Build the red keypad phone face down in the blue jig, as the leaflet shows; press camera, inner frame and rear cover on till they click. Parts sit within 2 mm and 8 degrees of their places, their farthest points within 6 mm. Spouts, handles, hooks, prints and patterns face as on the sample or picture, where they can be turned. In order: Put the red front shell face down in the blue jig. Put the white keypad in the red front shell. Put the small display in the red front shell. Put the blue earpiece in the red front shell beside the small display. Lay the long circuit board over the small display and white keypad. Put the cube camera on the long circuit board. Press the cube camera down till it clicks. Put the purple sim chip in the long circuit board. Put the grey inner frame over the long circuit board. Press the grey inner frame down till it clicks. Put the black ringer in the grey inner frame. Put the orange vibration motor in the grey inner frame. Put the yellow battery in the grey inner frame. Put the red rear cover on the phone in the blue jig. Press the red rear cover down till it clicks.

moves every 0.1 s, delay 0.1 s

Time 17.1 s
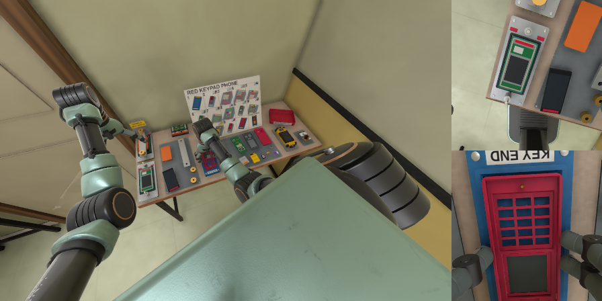C555 R475674360499600500406499466058t500462645i512537647m488537647e522621296 L400621338500600500582500557126t500575645i512426647m488426647e431590270 E465555

Rt500496500i500504500m500504500
Rt500495500
Rt500495500
Rt500495500
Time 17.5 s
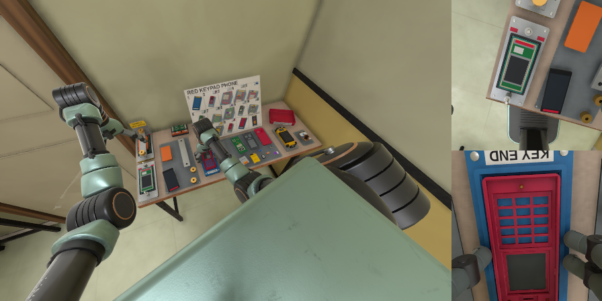C555 R475674360499600500406499466064t500460645i512541647m488541647e522621296 L400621338500600500582500557126t500575645i512426647m488426647e432590270 E465555

Rt500498500
R500497499t500501500
R500494499
R500490499
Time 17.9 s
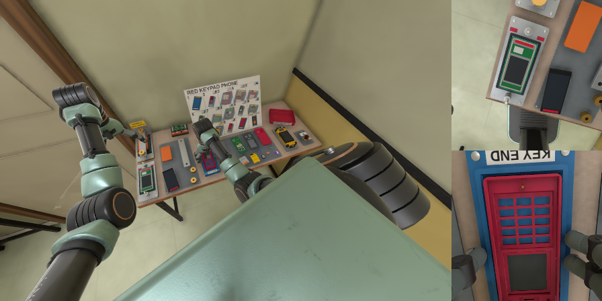C555 R475674360499600499406499466068t500456645i512541647m488541647e522621295 L400621338500600500582500557126t500575645i512426647m488426647e431590270 E465555

R500487499
R500489499
hold
R501498499
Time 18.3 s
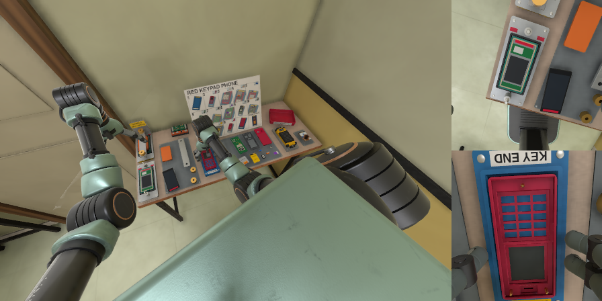C555 R475670360499600500406499466067t500457645i512541647m488541647e522621296 L400621338500600500582500557126t500575645i512426647m488426647e432590270 E465555

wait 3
Ri500501500m500501500
Rt500495502i500505501m500505501
Rt500489503i500514502m500514502
Rt500475501i500525501m500525501
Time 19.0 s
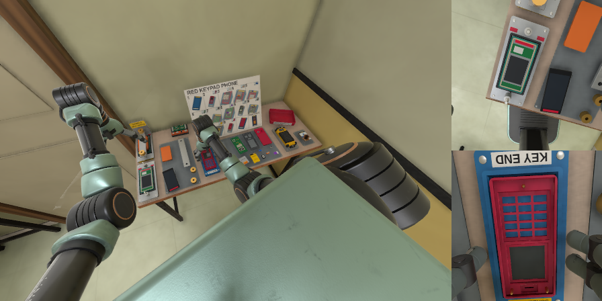C555 R476670360499600499406499466073t500454646i512544647m488544647e522621296 L400621338500600500582500557126t500575645i512426647m488426647e432590270 E465555

Rt500474499i500526499m500526499
Ri500518498m500518498
Ri500509498m500509498
Rt500496499
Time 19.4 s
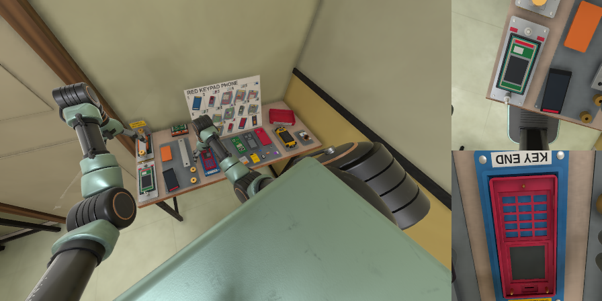C555 R476670360499600499406499466126t500427646i512571647m488571647e522621296 L400621338500600500582500557126t500575645i512426647m488426647e432590270 E465555

Rt500498499
R500498499t500504500i500496500m500496500
R502497498t500512500i500488500m500488500
R505496498500501500500t500512500i500488500m500488500
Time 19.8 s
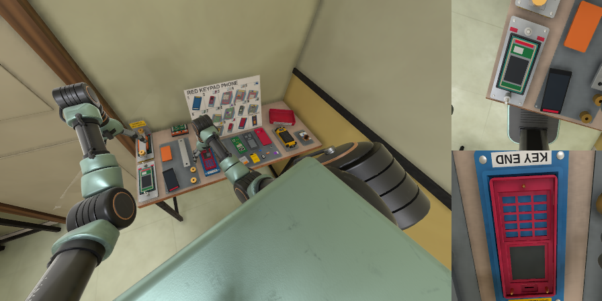C555 R476670360499600499406499466125t500428646i512570647m488570647e522621296 L400621338500600500582500557126t500575645i512426647m488426647e432590270 E465555

R510497496t500510499i500489499m500489499
R514498495t500507500i500489500m500489500
R516498495500501500500t500506500i500489500m500489500
R517498495t500506500i500488500m500488500
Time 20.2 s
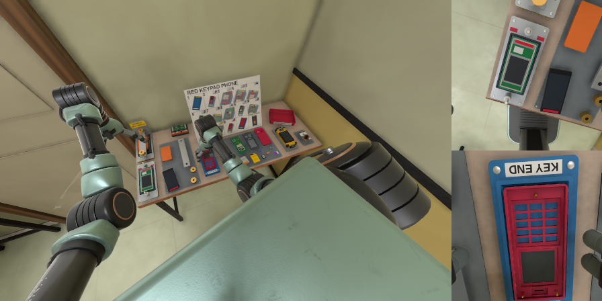C555 R480669359499600499406499467097t500441646i512555647m488555647e525623295 L400621338500600500582500557126t500575645i512426647m488426647e432590270 E465555

R517499495500501500500t500506499i500488496m500488496
R518500495500502500500t500507500i500488492m500488492
R517499495t500508500i500487485m500487485
R517499495500502500500t500509497i500496493m500496493
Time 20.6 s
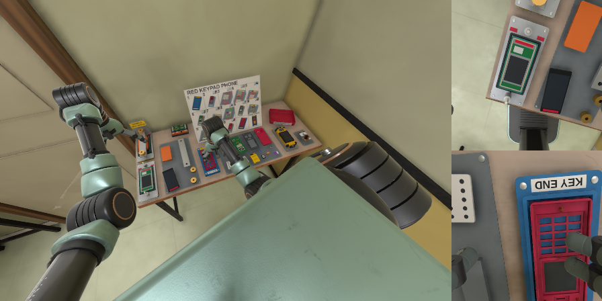C555 R487669357499600499405499469073t500449646i512539641m488539641e532625293 L400621338500600500582500557126t500575645i512426647m488426647e431590270 E465555

R517500495t500510493i500497493m500497493
R517500495500502500500t500509490i500498496m500498496
R517500495t500508490
R517501495500501500500t500504494
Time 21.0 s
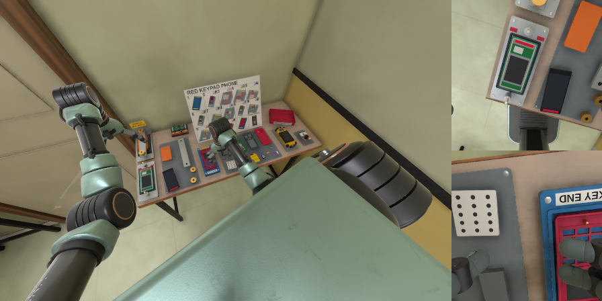C555 R494669355499600500404499472054t500461638i512532632m488532631e539626292 L400621338500600500582500557126t500575645i512426647m488426647e431590270 E465555

R517501495500501500500t500503495
R517501494500502500500t500503497
R517502494t500501502i500498500m500498500
R517502495500501500500t500499501i500501500m500501500
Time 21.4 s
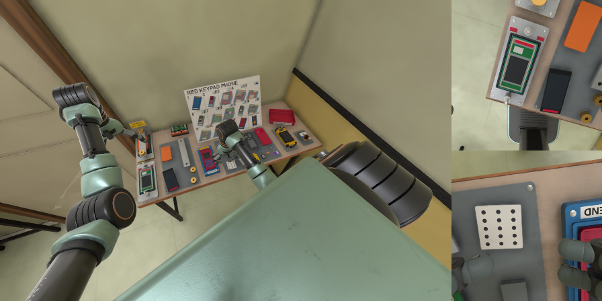C555 R501670353499600499404499474048t500466631i512532631m488532631e547627290 L400621338500600500582500557126t500575645i512426647m488426647e431590270 E465555

R516504495500501500500t500500498i500501500m500501500
R514506496t500501497i500501500m500501500
R509508497500501500500
R504508498t500501499
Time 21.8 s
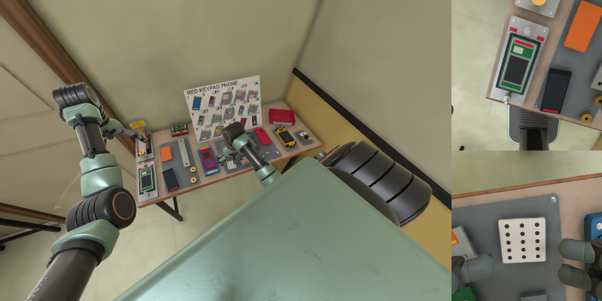C555 R507672352499600500403499475049t500466630i512532631m488532631e554627289 L400621338500600500582500557126t500575645i512426647m488426647e431590270 E465555

R500505498
hold
hold
R500499499
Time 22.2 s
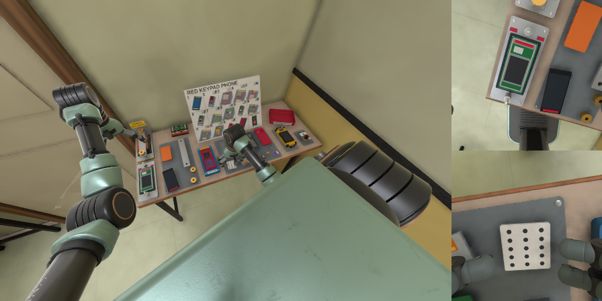C555 R508674352499600499403499475048t500467630i512532631m488532631e555627288 L400621338500600500582500557126t500575645i512426647m488426647e431590270 E465555

R500500499
R500505499
R500510499
R500511499
R500509499
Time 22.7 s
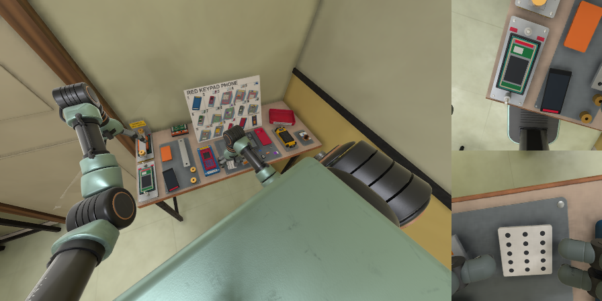C555 R508677352499600499403499475048t500467630i512532631m488532631e555627288 L400621338500600500582500557126t500575645i512426647m488426647e431590270 E465555

R500506499
R500503499
hold
hold
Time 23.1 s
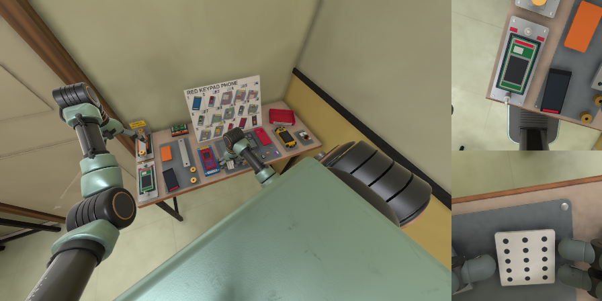C555 R508680352499600499403499475048t500467630i512532631m488532631e555627287 L400621338500600500582500557126t500575645i512426647m488426647e431590270 E465555

hold
Rt500504500i500495500m500495500
hold
Ri500495500m500495500
Rt500506500i500495500m500495500
Rt500501500i500498500m500499500
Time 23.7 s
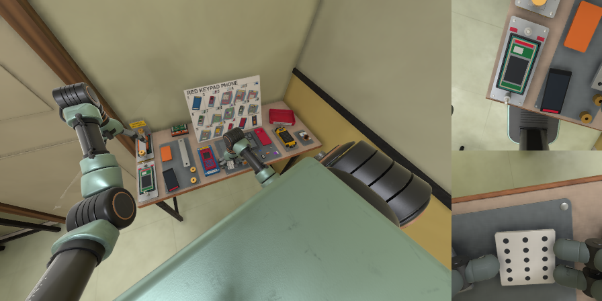C555 R508680352499600500403499475040t500470630i512528631m488528631e555627287 L400621338500600500582500557126t500575645i512426647m488426647e431590270 E465555

Rt500502499m500499499
Rt500504498i500497499m500497499
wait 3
R500495499
R499490499
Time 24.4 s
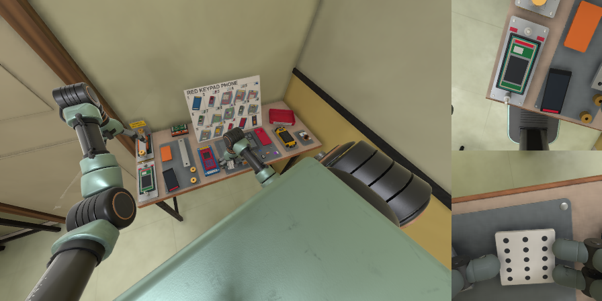C555 R508680352499600499403499475040t500471630i512527631m488527631e555627288 L400621338500600500582500557126t500575645i512426647m488426647e431590270 E465555

R491485500500499500500
R481483500500498500500
R468485500500497500500
R460489501500497500500
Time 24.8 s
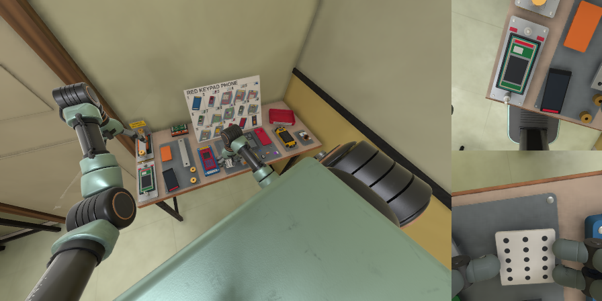C555 R504675352499600499403498474040t500471630i512527631m488527631e550627288 L400621338500600500582500557126t500575645i512426647m488426647e431590270 E465555

R456493501500496499500
R456496501500496499500
R463499500500497500500
R470501500500498500500
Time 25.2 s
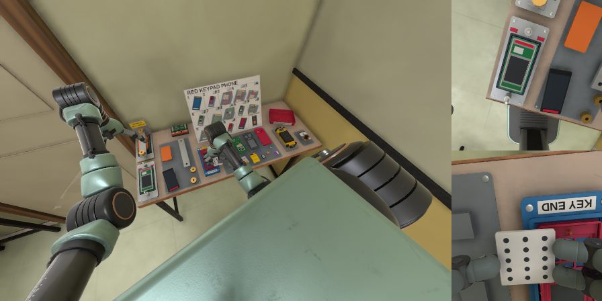C555 R487672353500600499405499469040t500471630i512527631m488527631e532626289 L400621338500600500582500557126t500575645i512426647m488426647e432590270 E465555

R483504500
R491505500
R498504499
hold
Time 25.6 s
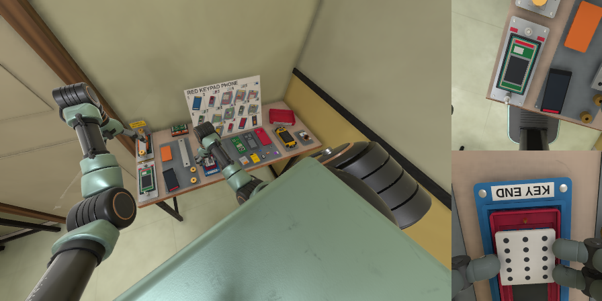C555 R478674354500600499406500467040t500471630i512527631m488528631e524624290 L400621338500600500582500557126t500575645i512426647m488426647e432590270 E465555

hold
hold
R501502500500499501500
R501504500500499502500
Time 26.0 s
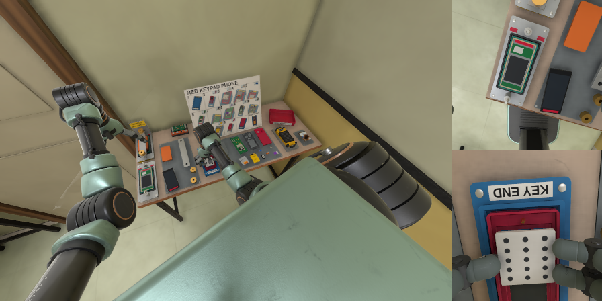C555 R478674354500600499406499467040t500471630i512527631m488528631e524624290 L400621338500600500582500557126t500575645i512426647m488426647e432590270 E465555

R501505499
R501504499
R501503499
hold
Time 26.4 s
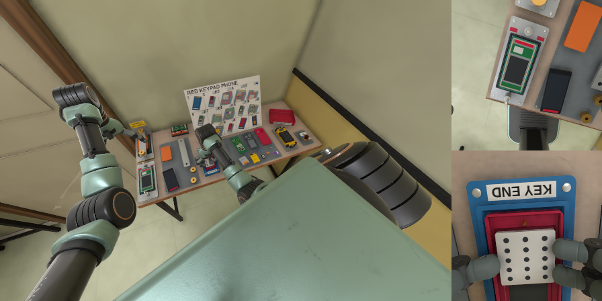C555 R478676354498600499406498466040t500471630i512528631m488528631e525624290 L400621338500600500582500557126t500575645i512426647m488426647e431590270 E465555

hold
Rt500502499i500498499m500498499
Rt500500501i500499500m500499500
Rt500498500i500502500m500502500
Rt500497500i500503500m500503500
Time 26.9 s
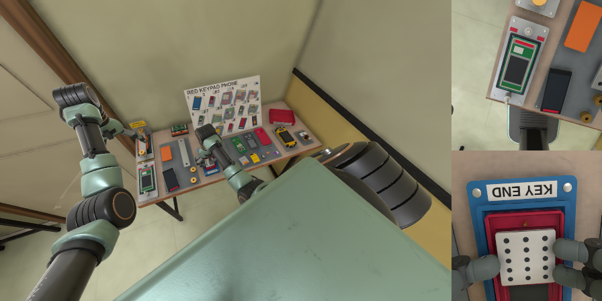C555 R478677354498600499406498466040t500471629i512528631m488528631e525624290 L400621338500600500582500557126t500575645i512426647m488426647e431590270 E465555

hold
R500500499
R500498499
R500496499
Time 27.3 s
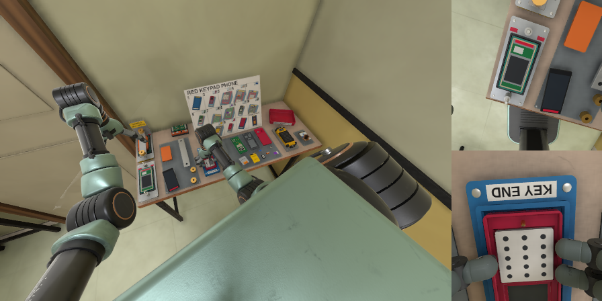C555 R478677354498600499406498466044t500469629i512530631m488530631e525624290 L400621338500600500582500557126t500575645i512426647m488426647e431590270 E465555

R500493499t500499501i500501500
R500490499
R501491499t500501500
hold
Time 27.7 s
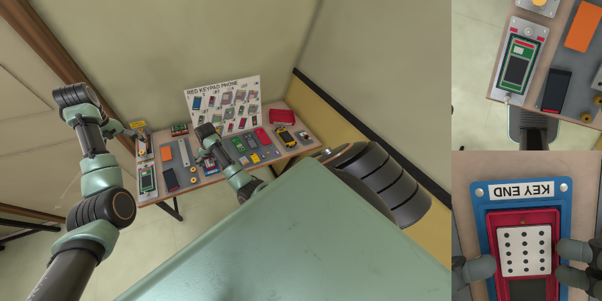C555 R478674354498600499406498466046t500468630i512531631m488530631e525624290 L400621338500600500582500557126t500575645i512426647m488426647e431590270 E465555

R501498499
R500499499i500499500
hold
R505498499m500499500
R514497500501499500500
R527497502501497500500
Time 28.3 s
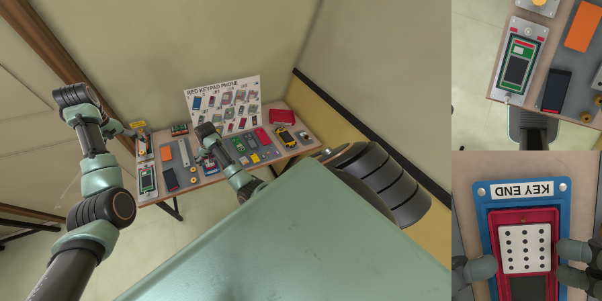C555 R478673354498600499406498466045t500469630i512530631m488530631e526624290 L400621338500600500582500557126t500575645i512426647m488426647e432590270 E465555

R540497504500495500500
R550498505500494500500
R553499505500494500500
R554500505500493500500
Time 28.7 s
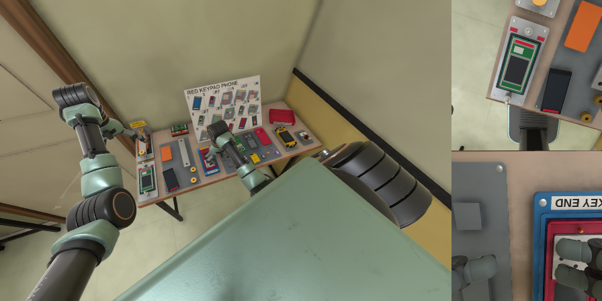C555 R494672355498600499408498461044t500469630i512530631m488530631e540626291 L400621338500600500582500557126t500575645i512426647m488426647e432590270 E465555

R553500505500493500500
R551500504500494499500
R542501503500495500500
R532502502
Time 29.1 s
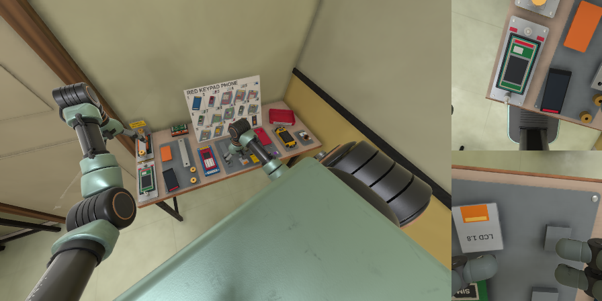C555 R515673358498600499412498452044t500469630i512530631m488530631e564624295 L400621338500600500582500557126t500575645i512426647m488426647e431590270 E465555

R519503501500498500500
R509502500
R503501499
hold
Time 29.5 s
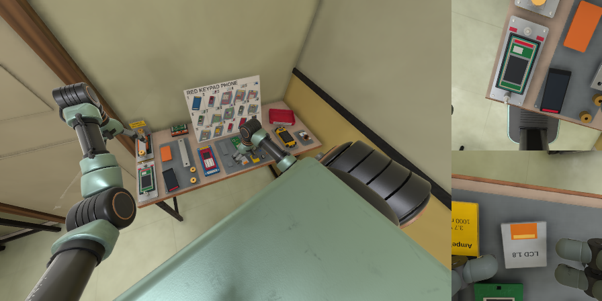C555 R525674359498600499414498449044t500469630i512530631m488530631e574620296 L400621338500600500582500557126t500575645i512426647m488426647e431590270 E465555

hold
hold
R500505499
R500510498
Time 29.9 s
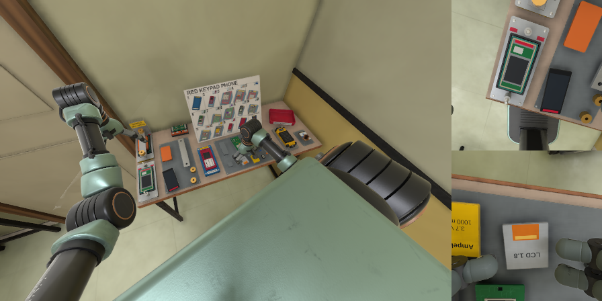C555 R525675359498600499414498449044t500469630i512530631m488530631e575619296 L400621338500600500582500557126t500575645i512426647m488426647e431590270 E465555

R499511498
R500509499
R500505499
R500502499
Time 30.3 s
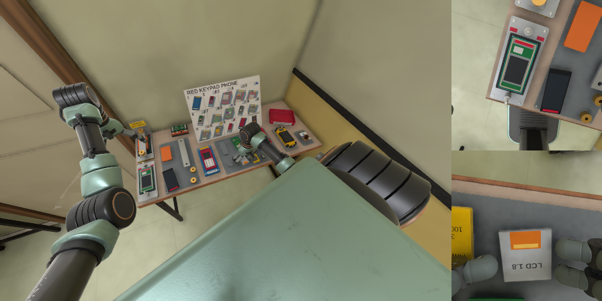C555 R525679359498600499414498449044t500469630i512530631m488530631e573620295 L400621338500600500582500557126t500575645i512426647m488426647e431590270 E465555

hold
hold
Rt500506500i500494499m500495499
hold
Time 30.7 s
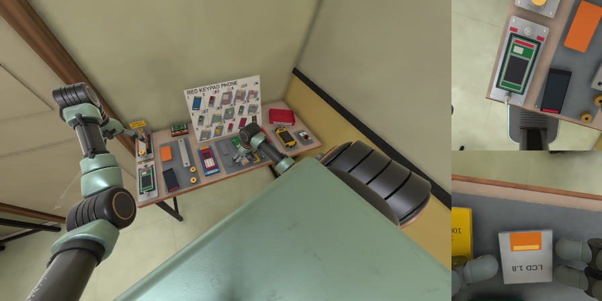C555 R525680359499600499414498449044t500469629i512530631m488529631e573621295 L400621338500600500582500557126t500575645i512426647m488426647e431590270 E465555

Ri500495500m500495500
Rt500503500i500495500m500495500
R500500498t500499500i500499500m500499500
Rt500502498i500498498m500498498
R500498499m500499499
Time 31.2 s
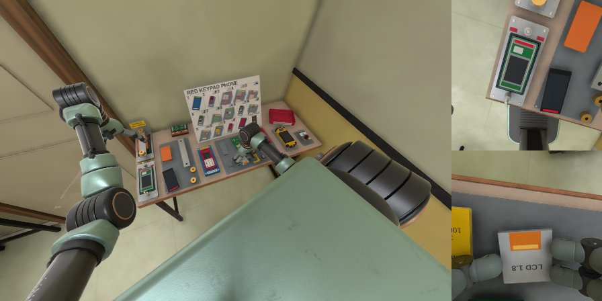C555 R525680359498600499414498449036t500472630i512525631m488525631e573621295 L400621338500600500582500557126t500575645i512426647m488426647e431590270 E465555

R500493499t500504498i500497499m500497499
R495488500t500504499
R482486501500502500500
R467486503501503500500
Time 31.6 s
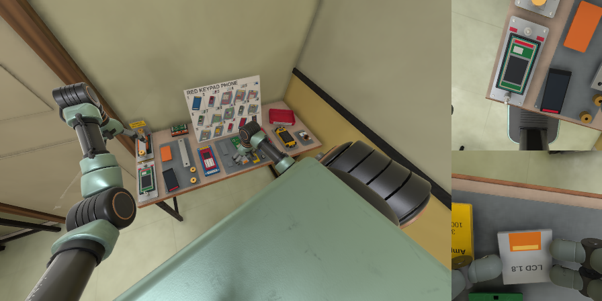C555 R524677359498600499414498449036t500473629i512525631m488525630e573621295 L400621338500600500582500557126t500575645i512426647m488426647e431590270 E465555

R454489505500504500500
R447492506500506499500
R443494507500507500500
R443495507500506500500
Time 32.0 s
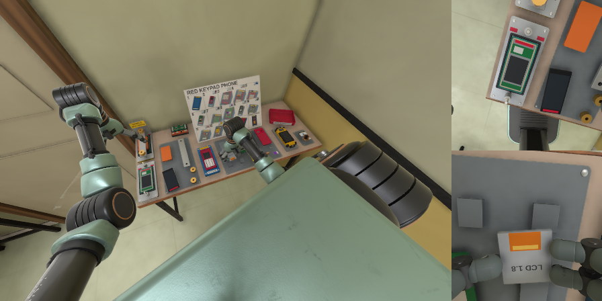C555 R504673362499600499410498456036t500473630i512525631m488525631e553624297 L400621338500600500582500557126t500575645i512426647m488426647e431590270 E465555

R445497506501506500500
R447498506501506500500
R456499505500505500500
R465500504500503501500
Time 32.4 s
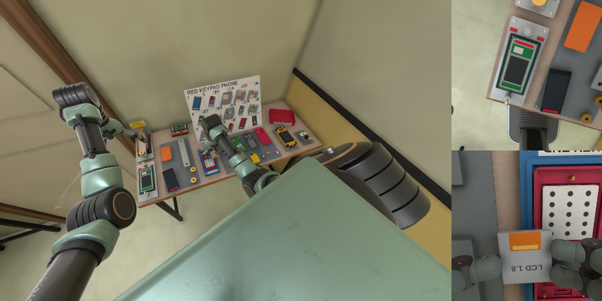C555 R482673365499600499407499464036t500473630i512525631m488525631e530622299 L400621338500600500582500557126t500575645i512426647m488426647e432590270 E465555

R479502502
R490503500501501500500
R497502499
hold
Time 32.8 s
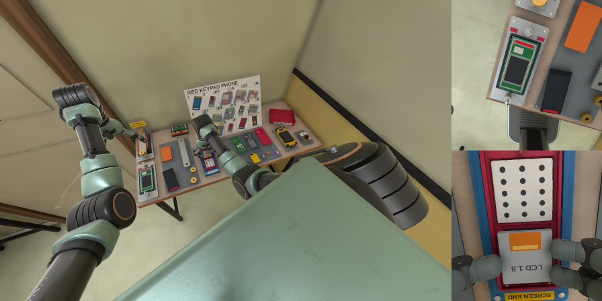C555 R473674366499600499406499466036t500473630i512525631m488525631e521619301 L400621338500600500582500557126t500575645i512426647m488426647e432590270 E465555

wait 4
R501499499
hold
R501499499
hold
hold
R500502500
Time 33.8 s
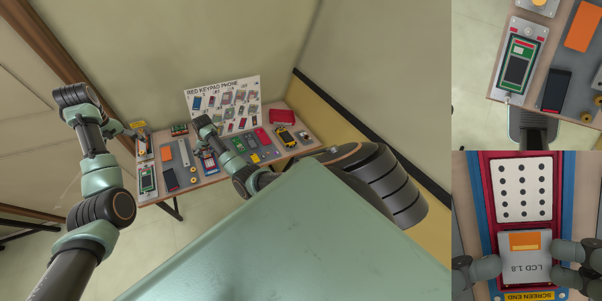C555 R473674366499600500406499466036t500473630i512525631m488525631e521619301 L400621338500600500582500557126t500575645i512426647m488426647e432590270 E465555

R500504500
R500505499
R501504499
hold
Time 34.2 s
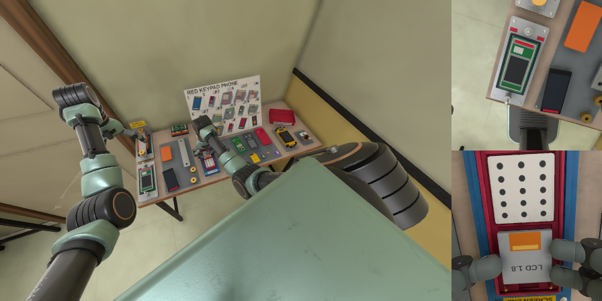C555 R473676366499600500406499466036t500473630i512525631m488525631e521618302 L400621338500600500582500557126t500575645i512426647m488426647e432590270 E465555

R500500499
hold
R500500499
R500500499500500501500
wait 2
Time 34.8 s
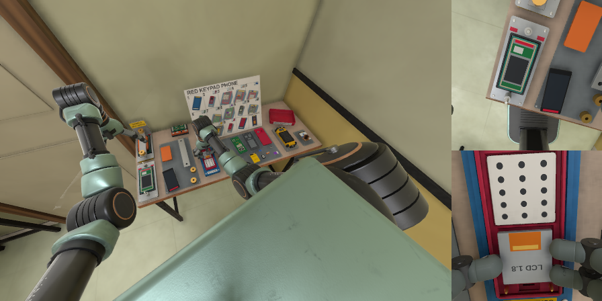C555 R473677367498600500406498466036t500473629i512525631m488525631e521619302 L400621338500600500582500557126t500575645i512426647m488426647e432590270 E465555

R501500498
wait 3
Rt500502500i500498500m500498500
Rt500500499i500499500m500499500
Rt500498500i500502500m500502500
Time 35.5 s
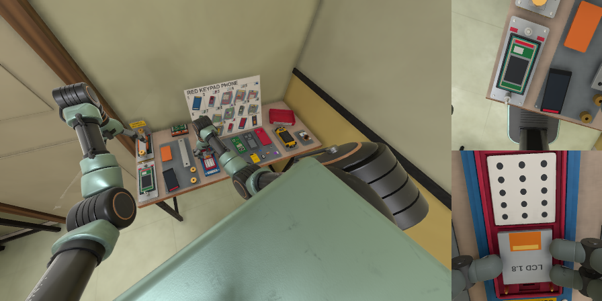C555 R473677366498600500406498466036t500473629i512525631m488525631e521619301 L400621338500600500582500557126t500575645i512426647m488426647e432590270 E465555

hold
hold
Rt500498501
R500498499i500501500m500501500
R500496499t500498501
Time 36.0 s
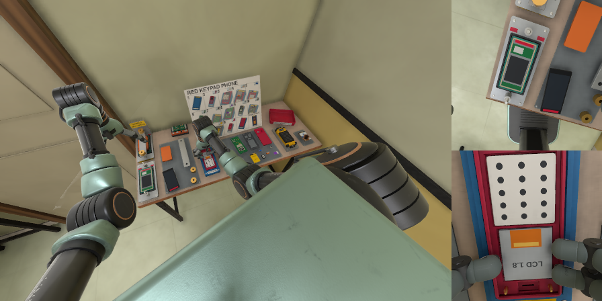C555 R473677366498600500406498466039t500471629i512527631m488527631e521619301 L400621338500600500582500557126t500575645i512426647m488426647e432590270 E465555

R500492499
R500490499
R501491498t500501500
hold
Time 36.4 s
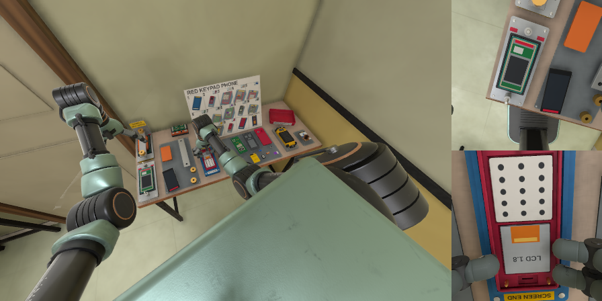C555 R473674366498600500406498466041t500470630i512528631m488528631e521619301 L400621338500600500582500557126t500575645i512426647m488426647e432590270 E465555

R500498499
hold
hold
R508496500500497500500t500509500i500491500m500491500
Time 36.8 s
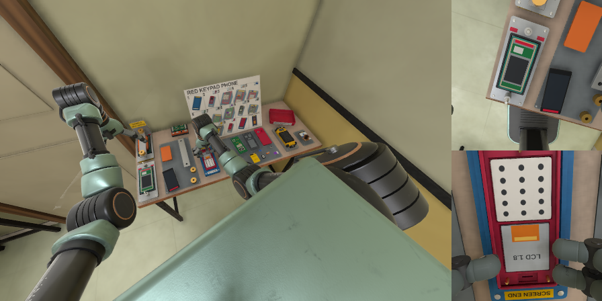C555 R473673366498600500406498466040t500471630i512528631m488528631e521619301 L400621338500600500582500557126t500575645i512426647m488426647e432590270 E465555

R518494501501493500500t500512500i500488500m500488500
R532495503502487500500t500511500i500488500m500488500
R541497504502481501500t500507500i500495500m500494500
R549498505502476501500t500497499i500499499m500499499
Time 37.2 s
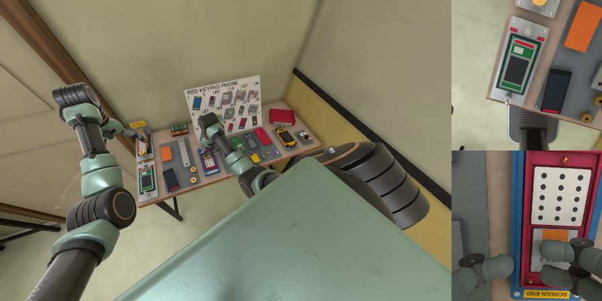C555 R483672367498600501411499454017t500482630i512516631m488517631e527621301 L400621338500600500582500557126t500575645i512426647m488426647e432590270 E465555

R551498505503473502500t500498498i500496498m500496498
R551499505503471502500t500499500i500497500m500498500
R551499505503469502500t500504500
R550500505502469503500t500504499i500498499m500498499
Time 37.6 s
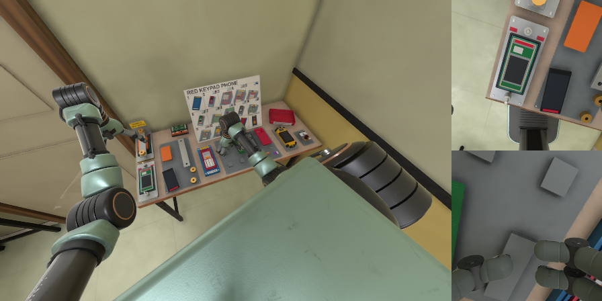C555 R503672370494600503437499423015t500481629i512513630m488514630e548623301 L400621338500600500582500557126t500575645i512426647m488426647e431590270 E465555

R551500505502468503500t500508496i500494497m500493497
R551500505502469503500t500501500i500499500m500499500
R551500505501470503500t500502500i500498500m500498500
R550500505501471503500t500498503i500503502m500503502
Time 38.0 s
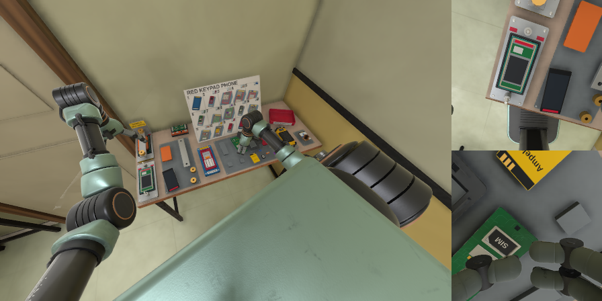C555 R524672372488599502477500403007t500487627i512510629m488510629e573617304 L400621338500600500582500557126t500575645i512426647m488426647e431590270 E465555

R549500505501473503500i500503501m500503501
R543501505500479503500t500499501
R536501504500484502500
R523502502500490501500
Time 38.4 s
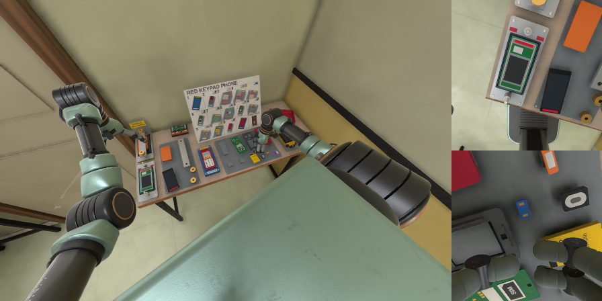C555 R544673375484599498512500401010t500486630i512513630m488513630e591604307 L400621338500600500582500557126t500575645i512426647m488426647e431590270 E465555

R512503500500495501500
R505502499500498500500
hold
hold
